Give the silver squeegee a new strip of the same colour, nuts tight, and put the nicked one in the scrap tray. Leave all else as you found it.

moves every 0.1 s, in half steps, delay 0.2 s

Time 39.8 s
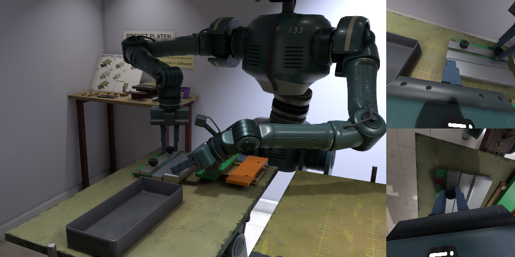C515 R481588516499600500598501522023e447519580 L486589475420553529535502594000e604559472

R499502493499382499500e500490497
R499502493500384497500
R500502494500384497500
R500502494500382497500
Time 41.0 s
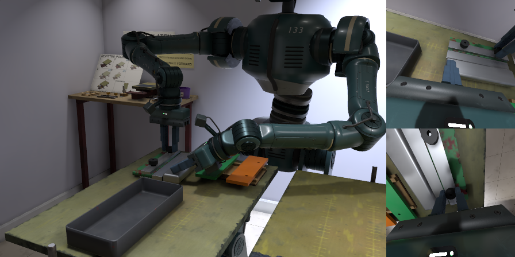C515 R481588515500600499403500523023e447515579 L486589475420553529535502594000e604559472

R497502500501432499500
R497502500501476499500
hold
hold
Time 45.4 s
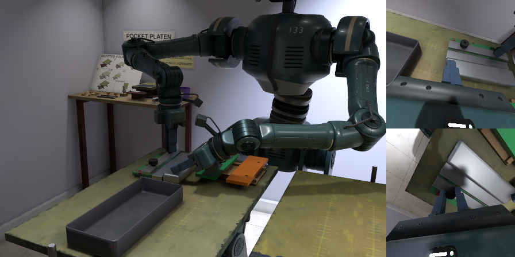C515 R481588516500600500562500421023e447521581 L487589475420553529535502594000e604559472

R497504497500382500500
R497504497500384500500e500492497
R499504496501384499500
R499504496500382500500
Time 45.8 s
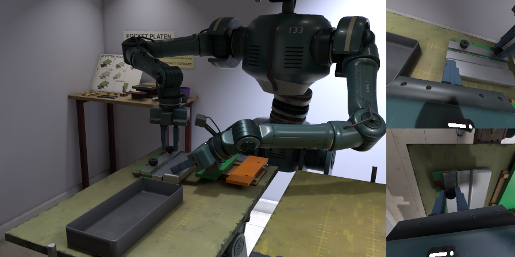C515 R481588516500600500600500499023e447519581 L486589475420553529535502594000e604559472

R500504497500382500500e500494497
R500504497501382499500
R500504497500382500500
R501504499500382500500e500492497
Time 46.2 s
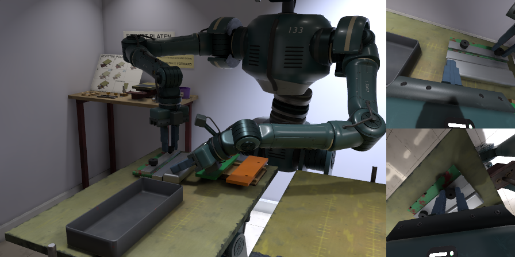C515 R480588516500600500563500578023e447518580 L486589475420553529535502594000e604559472

R501504499501382499500
R501504499501382499500 L510552502
R501504499501382499500
R503504500501382499500e499488499
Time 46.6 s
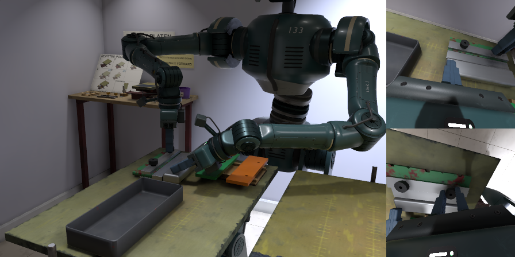C515 R480588515500600499479500598023e447517580 L486589475420553529535502594000e604559472

R501504501501382499500
R501504501501382499500
R501504501501384499500
R500504503501384499500e500496500
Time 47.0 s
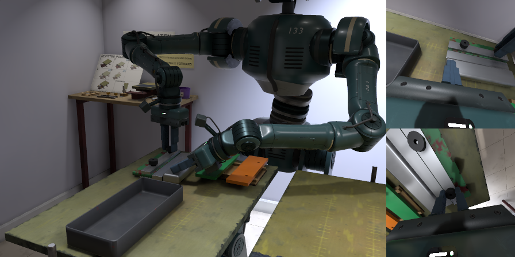C515 R481588515500600499410500544023e447515579 L486589475420553529535502594000e604560472

R500504503501390499500
R500504503501432499500
R497504503501476499500
hold
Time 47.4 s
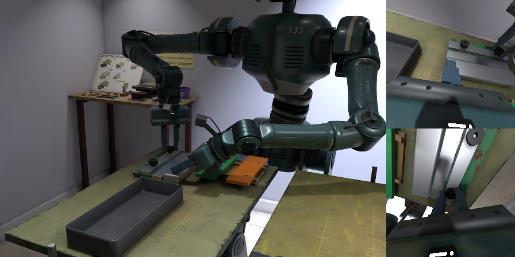C515 R481588515500600499404500473023e447514579 L487589475420553529535502594000e604559472

hold
R497504503500552500511
R499504501501602501500e499498501
R499504499501618499500
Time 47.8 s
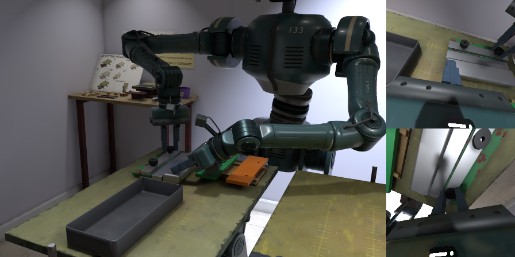C515 R481588515500600499401500485026e447515579 L487589475420553529535502594000e604559472

R497502494500618500500
R496502496500618500500
R496504496500616500500e500502500
R496504496500616500500
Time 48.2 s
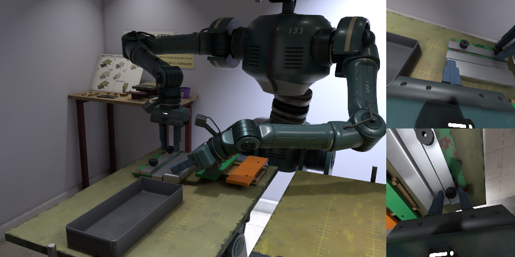C515 R481588515500600499427500568034e447516580 L486589475420553529535502594000e604560472

R497502494501618499500
R497502497501618499500
R497502497500616500500e500502500
R497504497500616500500
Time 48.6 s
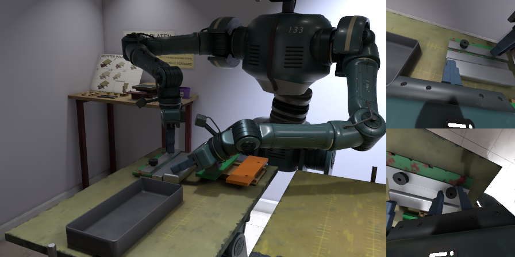C515 R481588515500600500508500600034e447517580 L486589475420553529535502594000e604559472

R497504497501618499500
R497504497501618499500
R497502497500618500500e500500500
R497502497500618500500
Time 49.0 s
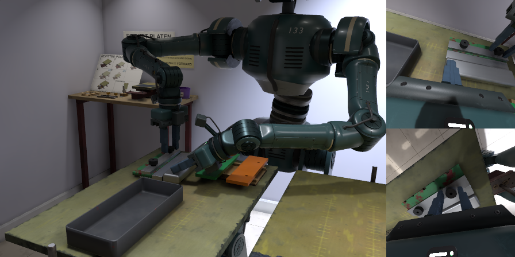C515 R481588515500600500583500556034e447519580 L486589475420553529535502594000e604560472

R497502497501618499500
R497504497501616499500
R497504497500616500500e501506499
R499504499500616500500
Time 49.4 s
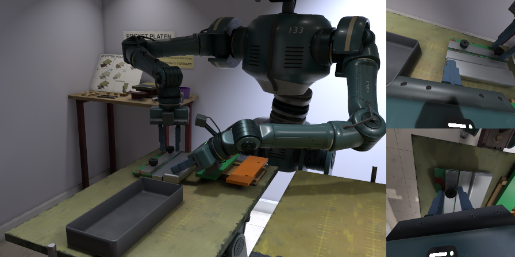C515 R481588515500600500595500470034e447520580 L486589475420553529535502594000e604559472

R497502497500616500500
R497502497501618499500e501504499
R497504497501618499500
R499502496500618500500
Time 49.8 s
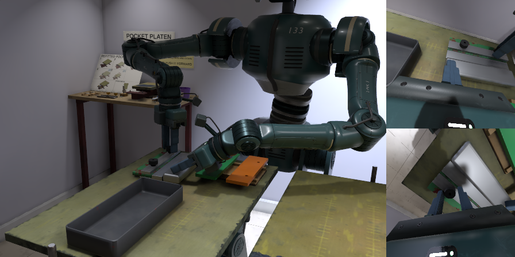C515 R481588515500600500537500407034e447521580 L486589475420553529535502594000e604559472

R497502497500616500500e500504503
R497504497500616500500
R497504497500610500500
R499504499501568499500
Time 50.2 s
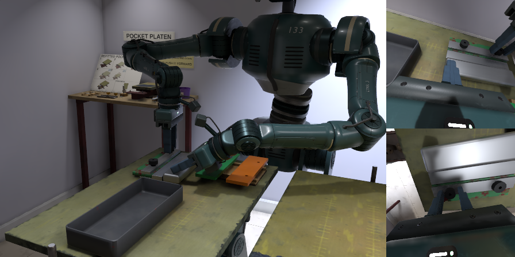C515 R481588515500600500450500413034e447522581 L487589475420553529535502594000e604559472

R497502497
R497502497500502500500
R497502497500500500500
hold
